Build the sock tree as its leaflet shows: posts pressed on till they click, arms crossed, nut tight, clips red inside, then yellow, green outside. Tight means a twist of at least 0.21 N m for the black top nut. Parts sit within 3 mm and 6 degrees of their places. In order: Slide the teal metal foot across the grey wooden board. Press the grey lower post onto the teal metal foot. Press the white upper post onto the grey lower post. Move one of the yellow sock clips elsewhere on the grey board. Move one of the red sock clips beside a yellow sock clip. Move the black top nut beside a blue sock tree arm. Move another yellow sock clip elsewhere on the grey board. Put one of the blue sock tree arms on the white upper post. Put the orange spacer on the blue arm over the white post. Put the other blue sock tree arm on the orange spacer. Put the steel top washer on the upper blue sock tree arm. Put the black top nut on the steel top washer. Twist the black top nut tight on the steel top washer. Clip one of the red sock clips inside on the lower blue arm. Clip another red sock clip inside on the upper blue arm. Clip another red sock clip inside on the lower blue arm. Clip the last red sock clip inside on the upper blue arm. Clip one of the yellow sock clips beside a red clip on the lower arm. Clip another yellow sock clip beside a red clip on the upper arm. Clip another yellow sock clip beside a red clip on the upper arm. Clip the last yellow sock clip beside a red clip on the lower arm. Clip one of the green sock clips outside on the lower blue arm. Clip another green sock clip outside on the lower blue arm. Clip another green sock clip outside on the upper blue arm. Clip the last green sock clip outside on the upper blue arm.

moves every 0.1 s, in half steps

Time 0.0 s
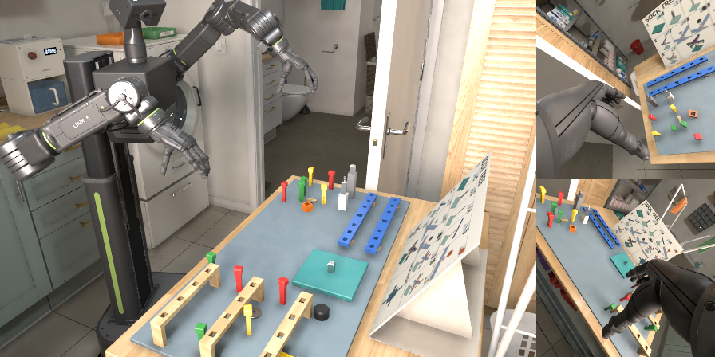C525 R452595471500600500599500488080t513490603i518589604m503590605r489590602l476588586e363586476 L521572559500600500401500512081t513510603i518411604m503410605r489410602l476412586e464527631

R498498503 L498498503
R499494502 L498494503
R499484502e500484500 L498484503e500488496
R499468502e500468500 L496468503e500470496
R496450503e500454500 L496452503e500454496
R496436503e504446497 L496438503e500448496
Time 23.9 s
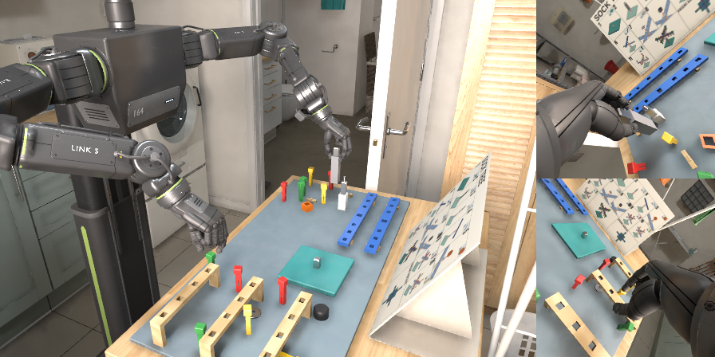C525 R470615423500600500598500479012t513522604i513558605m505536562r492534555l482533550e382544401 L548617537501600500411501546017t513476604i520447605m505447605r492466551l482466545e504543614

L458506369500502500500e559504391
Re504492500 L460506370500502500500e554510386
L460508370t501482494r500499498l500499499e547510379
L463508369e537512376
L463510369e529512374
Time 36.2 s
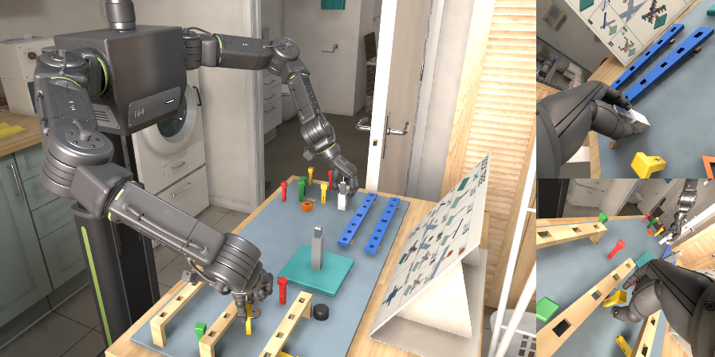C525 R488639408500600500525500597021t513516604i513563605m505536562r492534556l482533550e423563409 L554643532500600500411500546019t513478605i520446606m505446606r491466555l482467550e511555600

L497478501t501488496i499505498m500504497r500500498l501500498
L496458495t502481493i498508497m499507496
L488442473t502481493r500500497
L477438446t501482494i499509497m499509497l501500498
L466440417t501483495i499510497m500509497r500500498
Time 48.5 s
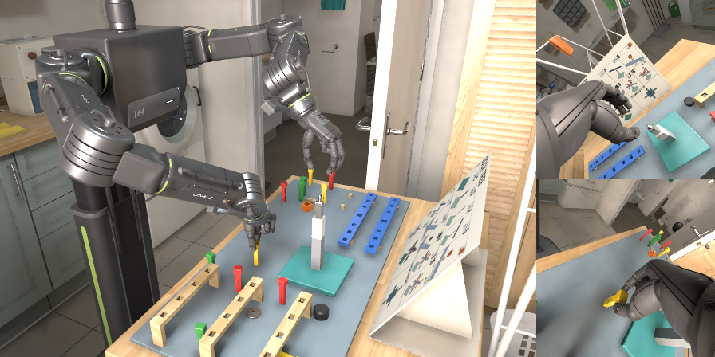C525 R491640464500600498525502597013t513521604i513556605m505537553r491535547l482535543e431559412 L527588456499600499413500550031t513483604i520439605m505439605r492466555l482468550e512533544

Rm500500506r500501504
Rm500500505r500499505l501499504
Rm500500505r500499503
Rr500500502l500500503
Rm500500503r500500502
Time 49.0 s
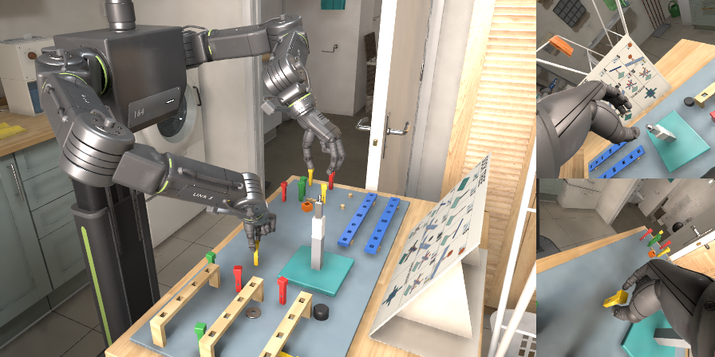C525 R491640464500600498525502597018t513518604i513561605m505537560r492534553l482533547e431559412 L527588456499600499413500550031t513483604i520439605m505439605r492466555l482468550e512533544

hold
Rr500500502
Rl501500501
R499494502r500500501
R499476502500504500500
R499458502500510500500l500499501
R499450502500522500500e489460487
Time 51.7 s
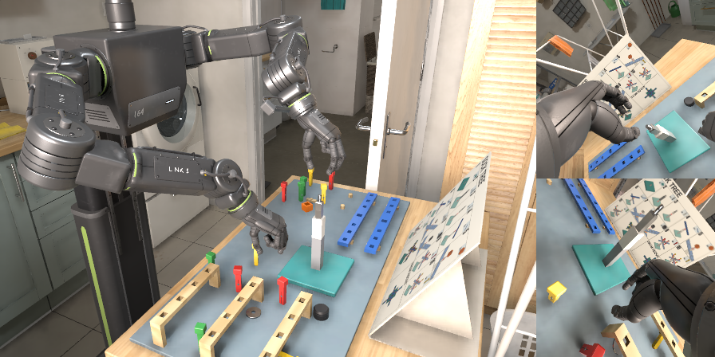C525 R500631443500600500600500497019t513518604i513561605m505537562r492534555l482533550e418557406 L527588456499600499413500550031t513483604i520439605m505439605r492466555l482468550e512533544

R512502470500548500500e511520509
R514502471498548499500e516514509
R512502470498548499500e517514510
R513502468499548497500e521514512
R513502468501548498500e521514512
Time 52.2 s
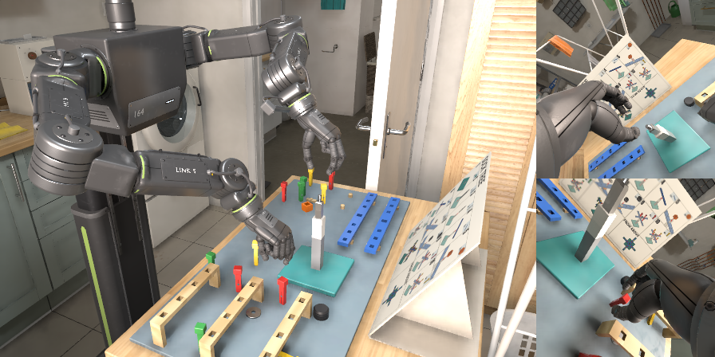C525 R502632436500600500593500463019t513518604i513561605m505537562r492534555l482533550e420560407 L527588456499600499413500550031t513483604i520439605m505439605r492466555l482468550e512533544

R512502470500548500500e518518512
R511502472500546500500e526512515
R509502475498538499500e523508513
R507500483498530499500e524500511
R505500491498520499500
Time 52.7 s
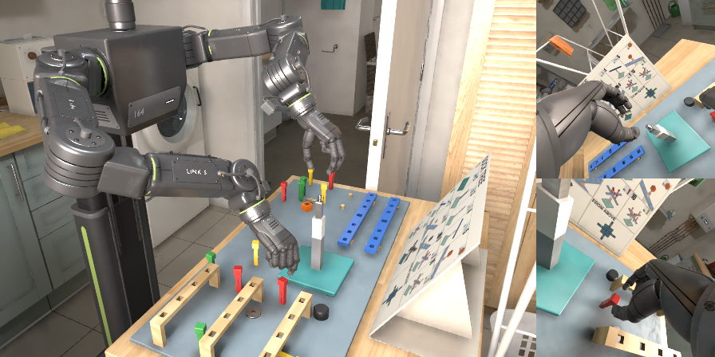C525 R505632430500600500578500437019t513518604i513561605m505537562r492534555l482533550e424562409 L527588456499600499413500550031t513483604i520439605m505439605r492466555l482468550e512533544

R502498497
R500498500
hold
hold
R497514501500498500500
R498528499
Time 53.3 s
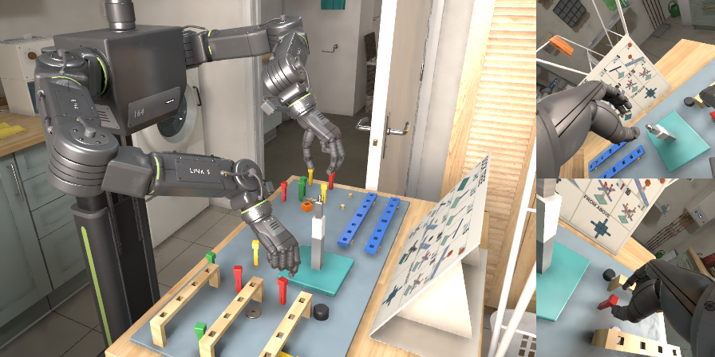C525 R505633429500600500575500434019t513518604i513561605m505537562r492534555l482533550e425562410 L527588456499600499413500550031t513483604i520439605m505439605r492466555l482468550e512533544

R498536499
R497534501500498500500
R497524501
hold
hold
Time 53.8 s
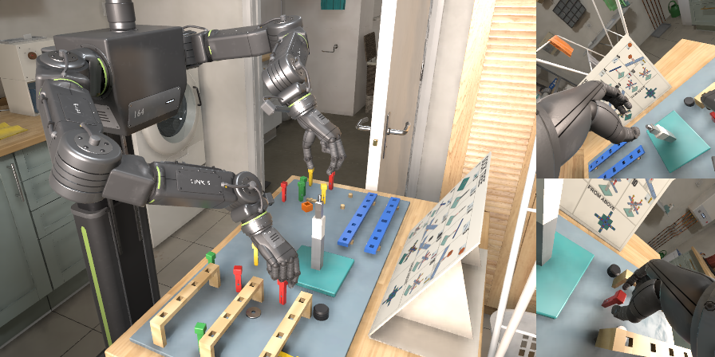C525 R505639429500600500576500435019t513518604i513561605m505537562r492534555l482533550e425565411 L527588456499600499413500550031t513483604i520439605m505439605r492466555l482468550e512533544

hold
hold
Rt500504500i500495500
R499500502
hold
Rt500503500i500495500
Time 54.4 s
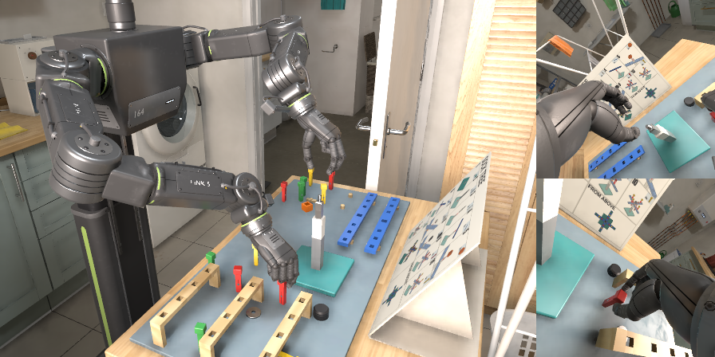C525 R505639429500600500576500435013t513521604i513557605m505537562r492534555l482533550e425565411 L527588456499600499413500550031t513483604i520439605m505439605r492466555l482468550e512533544

Rt500503500
Ri500495500
Rt500503500i500495500
R498496503i500495500
R493484512500498500500t500501500i500498499
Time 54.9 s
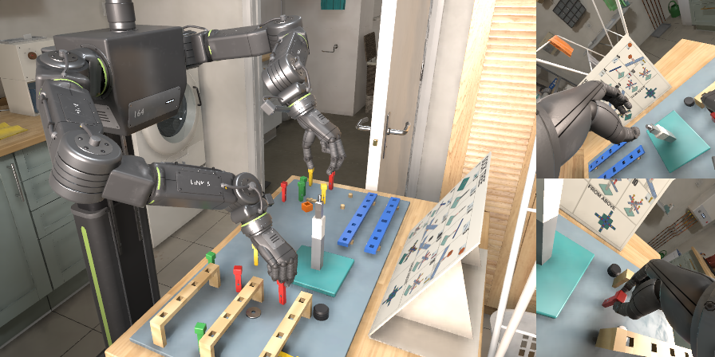C525 R505639429500600500576500435008t513523604i513551606m505537562r492534555l482533550e425565411 L527588456499600499413500550031t513483604i520439605m505439605r492466555l482468550e512533544

R485470523500494500500t500506499i501494498m500500499r500500499l500500499
R465468547500486500500t501510497i502490496m500500497r500500497l501500498e488482489
R447472571499480502500t501512496i502489496
R433480591499474502500t501512496i502488496m500500497l501500498
R427484599500470500500t501512497m500500497r500500498l501500498
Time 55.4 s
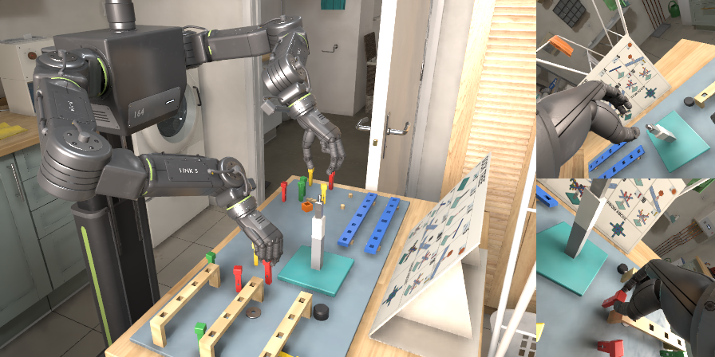C525 R497634441500600500583500444006t513525604i513550605m506537559r492534553l483533548e422563409 L527588456499600499413500550031t513483604i520439605m505439605r492466555l482468550e512533544

R425486602500468500500r500500498e487500495
R425486602502468501500m500500497r500500498l500500498
R425486602502468501500
R424488604501468503500m500500498r500500498l500500498
R425494602499468502500m500500498r500500498
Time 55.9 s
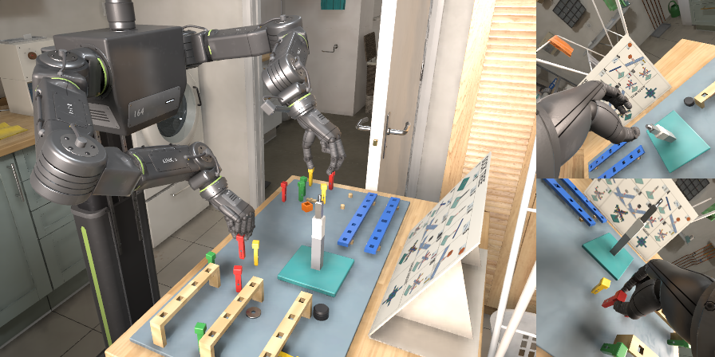C525 R483631459501600500593499462006t513525604i513550605m506537555r492534550l482533546e420564408 L527588456499600499413500550031t513483604i520439605m505439605r492466555l482468550e512533544

R430502596499468502500e515520511
R449518570500472500500m500500498r500501498l500501499e512520511
R468530544502478501500
R484528521502486501500
hold
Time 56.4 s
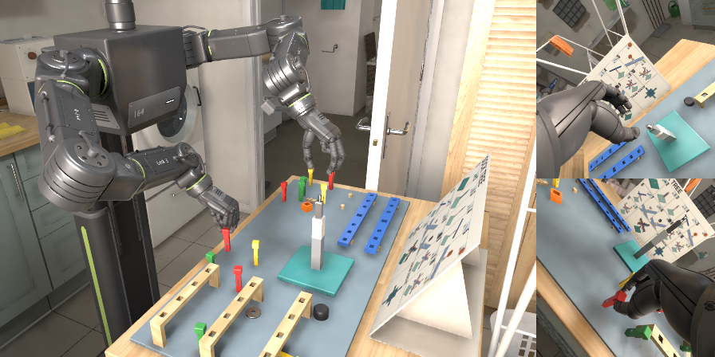C525 R473635472500600500598500480006t513525604i513550605m506537553r492535548l482534544e422569410 L527588456499600499413500550031t513483604i520439605m505439605r492466555l482468550e512533544

Rr500501499l500501499
hold
hold
R502508501
R503514499501500503500
R503520499
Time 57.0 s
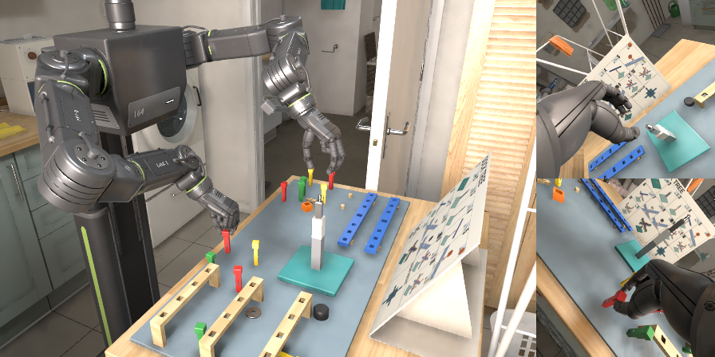C525 R473637472500600500598500481006t513525604i513550605m506537553r492535547l482535543e421570410 L527588456499600499413500550031t513483604i520439605m505439605r492466555l482468550e512533544

R502518501
hold
R499506502
hold
R499500502
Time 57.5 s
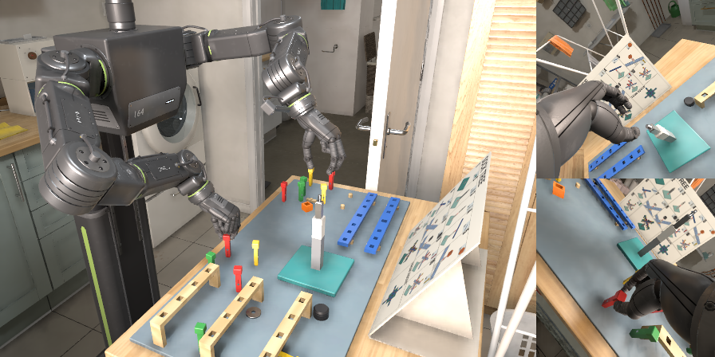C525 R474639472499600500598501481006t513525604i513550605m506537553r492535547l482535543e421571411 L527588456499600499413500550031t513483604i520439605m505439605r492466555l482468550e512533544

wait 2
Rt501506499i501494499
Rt500501500i500499500
Rt500499500i500501500
Rt500498500i500501500
Rt500498500i500502500
Rt500497500i500503500
Rt500496500i500506500m500500503r500500502l500500502
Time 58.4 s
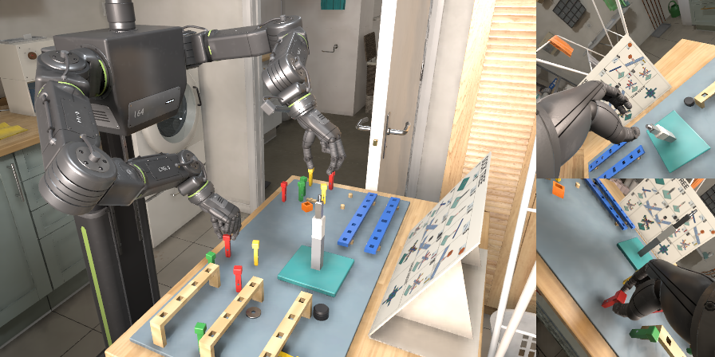C525 R474639472499600500598501481012t513521604i513554606m506537553r492535547l482535543e421571411 L527588456499600499413500550031t513483604i520439605m505439605r492466555l482468550e512533544

Rt500498500m500500505r500499503l500499503
Ri499504500m500500506r500498506l501498503
Rm500500505r500499505l500499504
Rm500500504
Rr500500502l500500503
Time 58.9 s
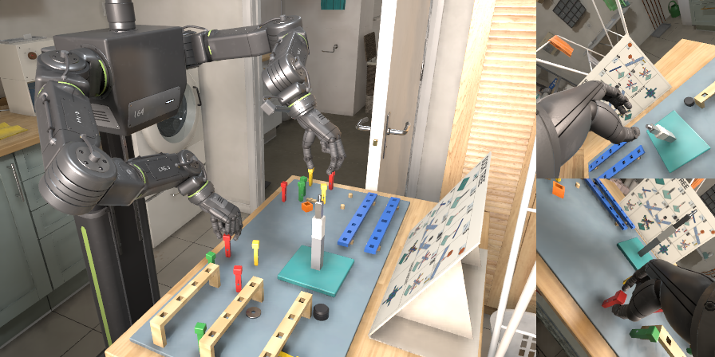C525 R474639472499600500598501481016t513519604i512559606m506537561r492534554l482533549e421571411 L527588456499600499413500550031t513483604i520439605m505439605r492466555l482468550e512533544

Rr500500502
Rm499500501
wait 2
R500488500500498500500
R502470497498494499500
R507458488497484501500
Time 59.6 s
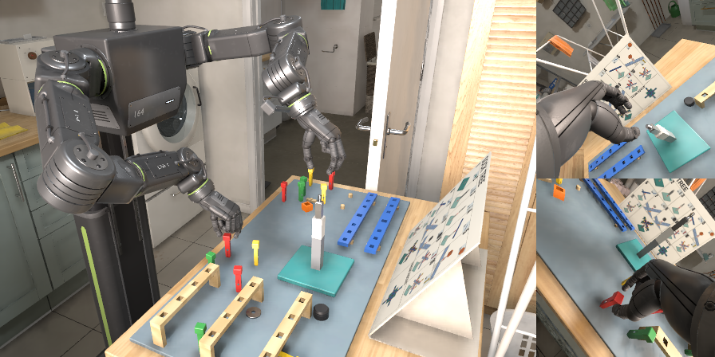C525 R474637471499600500598501483016t513519604i512559606m505537562r492534555l482533550e421570410 L527588456499600499413500550031t513483604i520439605m505439605r492466555l482468550e512533544

R513462477495472502500e489446478
R518470469492462502500
R520478463491456504500
R520480461491452504500
R520482461491452504500
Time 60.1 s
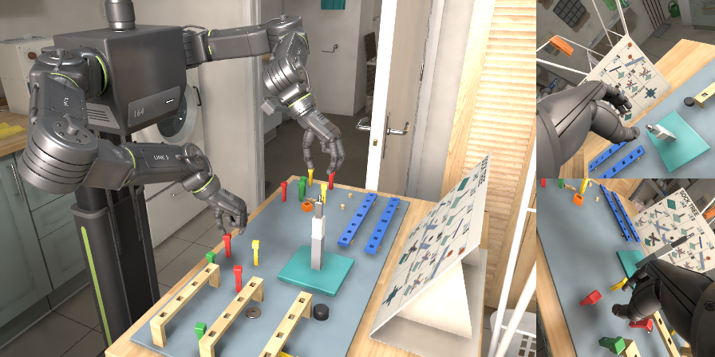C525 R478632464497600494599503511016t513520604i513559606m505537562r492534555l482533550e418559406 L527588456499600499413500550031t513483604i520439605m505439605r492466555l482468550e512533544

R520482461491452504500
R521482462491452504500e499440493
R521482462491452504500e508436498
R521482462491452504500e505446498
R521482462491454504500e504456497
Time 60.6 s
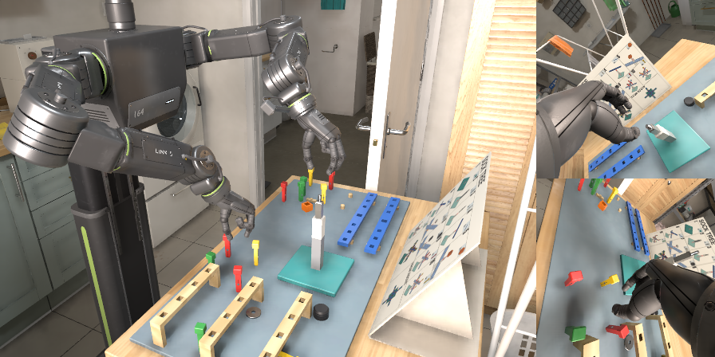C525 R482628456498599486590508544016t513520604i513559606m505537562r492534555l482533550e417547404 L527588456499600499413500550031t513483604i520439605m505439605r492466555l482468550e512533544

R521482462491454504500e506462501 Le499500497
R519484467491458504500e506466501
R516486472492464502500e509474505
R510490483495476502500e507484504
R505494491497486501500
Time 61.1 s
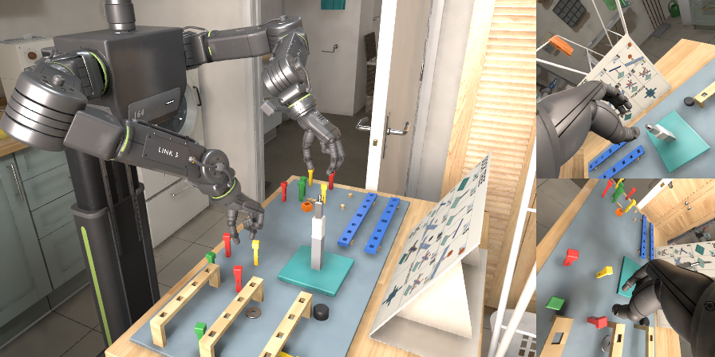C525 R486626449500598481576512564016t513520604i513559606m505537562r492534555l482533550e418541404 L527588456499600499413500550031t513483604i520439605m505439605r492466555l482468550e512533544

hold
R499498502
hold
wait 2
Rt513505500i500506500m500499504r500500501
Rt534521493i499531496m499508526r499500514l501498504
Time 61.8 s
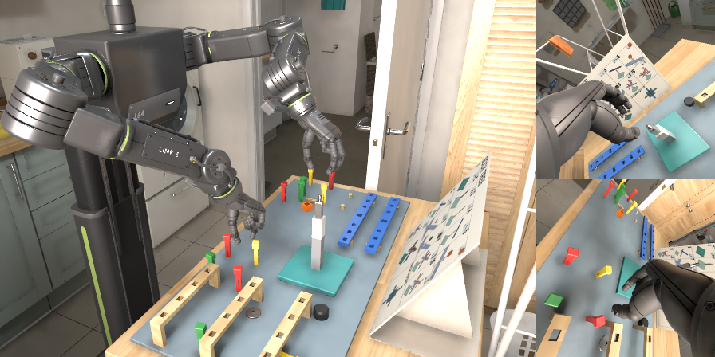C525 R486626449500598481574513565015t516520605i513560606m505536563r492534555l482533550e418540405 L527588456499600499413500550031t513483604i520439605m505439605r492466555l482468550e512533544

Rt542538481i503548486m498543543r497522541l497506524
Rt530550467i507547480m498581526r494566539l489535537
Rt501551462i508529482m500580499r494582513l481564521
Rt489534474i507514489m501548483r497562489l486563498
Rt489515489i504507493l495536486
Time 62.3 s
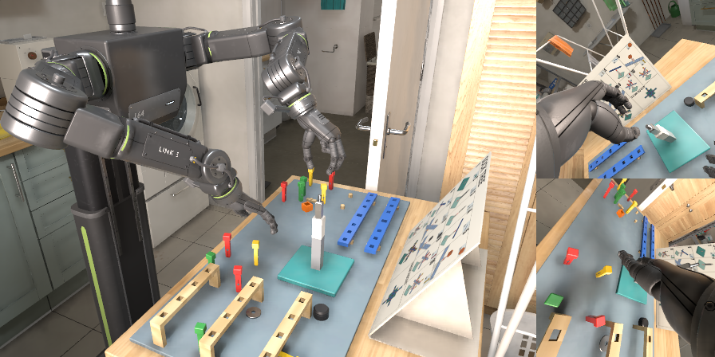C525 R486626449500598481574513565023t553583564i520616586m503621593r486610592l465590583e418540405 L527588456499600499413500550031t513483604i520439605m505439605r492466555l482468550e512533544

Rt494505498m500508492r500509493l500513489
R500498500498498499500t497501500m500505495r499506495l501504495
R503498490497492501500r499504496e500504500
R507498474496482500500e498506499
R512500458494472503500r500502498e495512497
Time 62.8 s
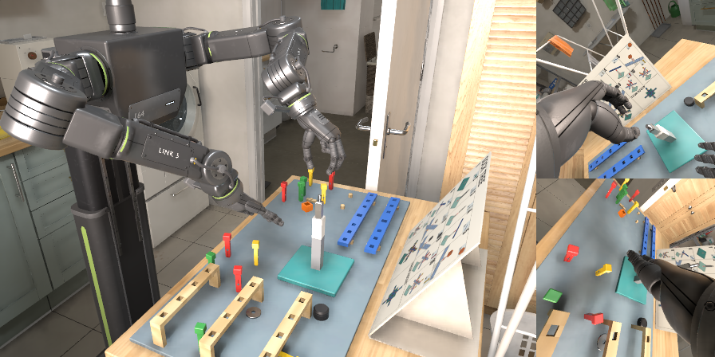C525 R486625448500598480573513567024t546587562i522620582m503629586r485621583l466602572e417540404 L527588456499600499413500550031t513483604i520439605m505439605r492466555l482468550e512533544

R515500444494464503500r500502497e495522497
R519500437494458503500e495526497 Le498500499
R519498433492454502500
R520496431492454502500
R520496431491454504500
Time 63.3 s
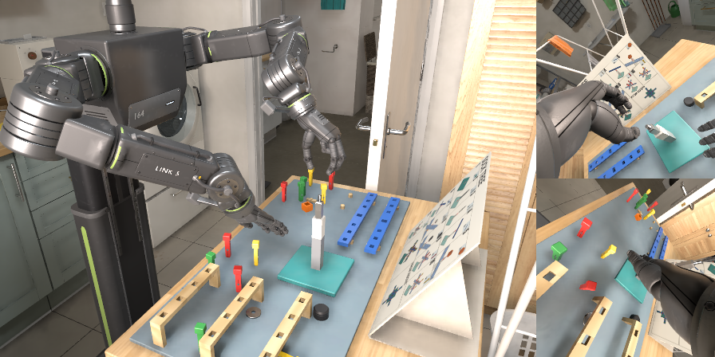C525 R490626434504597476549519585024t546587562i522620582m503629586r485620584l466603572e416545404 L527588456499600499413500550031t513483604i520439605m505439605r492466555l482468550e512533544

R521496434491454504500r500502497
R521498434489452503500
R519498433489452503500
R520498431489454503500
R520500431489454503500
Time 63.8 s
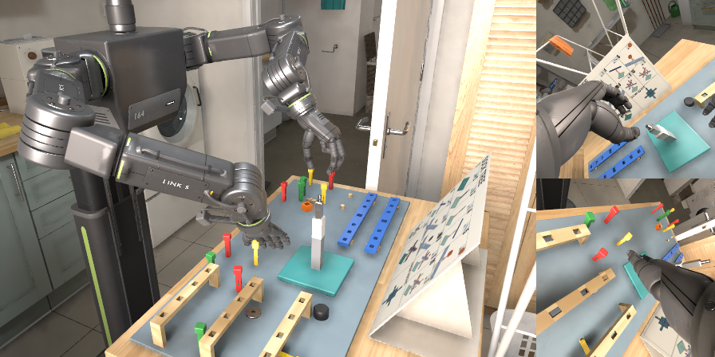C525 R495625419510595472518526595024t546587562i522620582m503629586r486620585l466603572e421549405 L527588456499600499413500550031t513483604i520439605m505439605r492466555l482468550e512533544

R520500431489454503500e549508523
R520500436489454503500e556504527
R521500438489454503500
R520502444489454503500
R519506449489454503500
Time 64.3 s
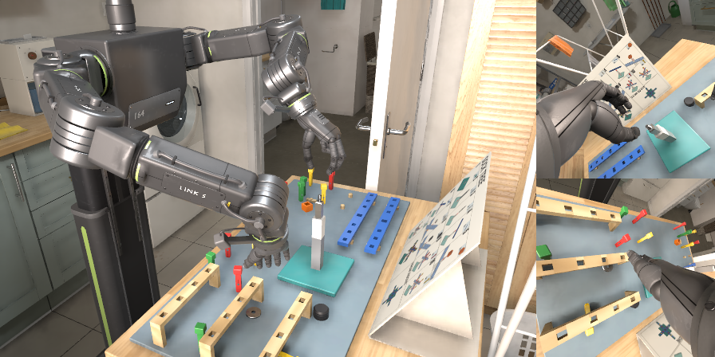C525 R500626405518594471486532594024t546587562i522620582m503629586r486620585l466603572e430551410 L527588456499600499413500550031t513483604i520439605m505439605r492466555l482468550e512533544

R518508455489454503500
R518512464488454505500
R518516476488454505500
R518524489488454505500
R518530505489454503500
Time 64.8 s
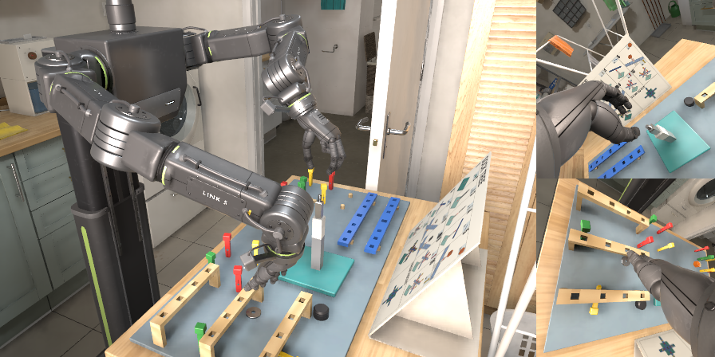C525 R504629397525593472455536582024t546587562i522620582m503629586r486620585l466603572e442556419 L527588456499600499413500550031t513483604i520439605m505439605r492466555l482468550e512533544

R515538522489454503500
R514542536489454503500
R512544544489456503500
R510538540491464504500
R508530534492472502500
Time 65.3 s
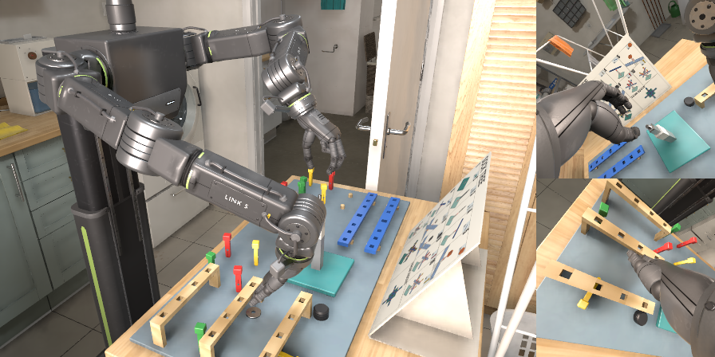C525 R508638403531592475432540561024t546587562i522620582m503629586r485620585l466603572e448562426 L527588456499600499413500550031t513483604i520439605m505439605r492466555l482468550e512533544

R503518523495482502500
R499508513
hold
hold
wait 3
R495496504
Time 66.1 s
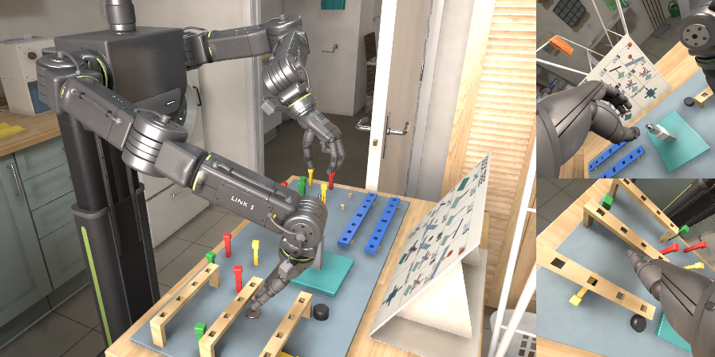C525 R509641405532591476427540555024t546587562i522620582m503629586r485620584l466603572e449563428 L527588456499600499413500550031t513483604i520439605m505439605r492466555l482468550e512533544

hold
hold
R495496504
hold
hold
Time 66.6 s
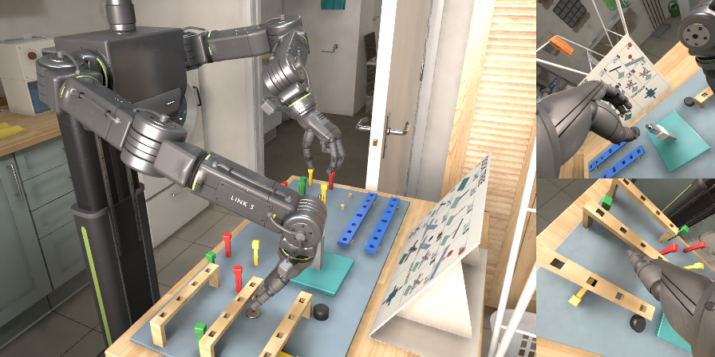C525 R509640406532591475427540555024t546587562i522620582m503629586r485620584l466603572e449563428 L527588456499600499413500550031t513483604i520439605m505439605r492466555l482468550e512533544

hold
R489510508
R484524512
R481534514e496512500
R482534513
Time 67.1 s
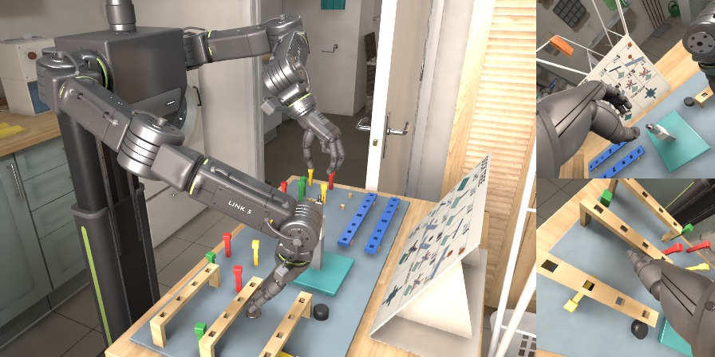C525 R507644407532591475427540555024t546587562i522620582m503629586r485620584l466603572e448564427 L527588456499600499413500550031t513483604i520439605m505439605r492466555l482468550e512533544

R486528513r500502497
R494520510
R511510509
R524504506
R528500507r500502497e559552620
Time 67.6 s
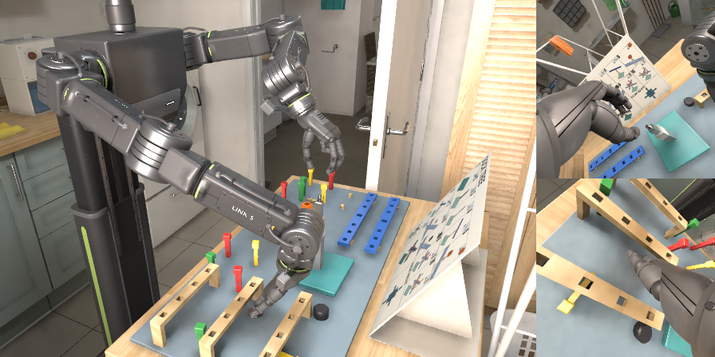C525 R509648408532592476427540555025t546587562i522620582m504630585r486620584l466603572e450567431 L527588456499600499413500550031t513483604i520439605m505439605r492466555l482468550e512533544

R520496509499500497500e550548612
R503498511e531534579
Re512516536
Rm499499501r499502497
hold
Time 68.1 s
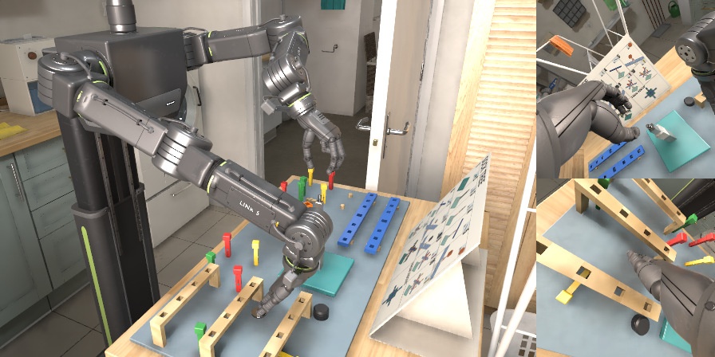C525 R511648408533591476427541555025t546587562i522620582m504630585r485620585l466603572e457574446 L527588456499600499413500550031t513483604i520439605m505439605r492466555l482468550e512533544

Rm499498502
Rm499498502
hold
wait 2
R506496497492502493500m499498503e480468438
R505492503489504487500
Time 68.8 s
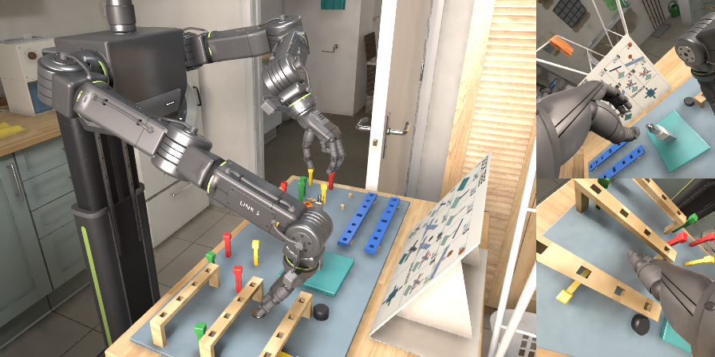C525 R511648408533591475427541554025t546587562i522620582m504630584r485620585l466603572e456573444 L527588456499600499413500550031t513483604i520439605m505439605r492466555l482468550e512533544

R505484507487504482500
R500482512487504479500m499495506
R505482512487504479500m498494507
R509482509484504480500
R510486508487504482500m497494506
